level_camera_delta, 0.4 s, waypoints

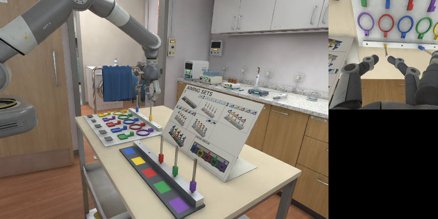R -58 253 1059, 2 100 6, -55 -4 84, 24, tips 0 -25 175, 30 125 157, 0 22 178, -30 125 157. Base. Camera 431, 1 29 96, 100 -5 0

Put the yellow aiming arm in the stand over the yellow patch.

R498500515500500500500t500500500i500500500m500500500r500500500 B500500500
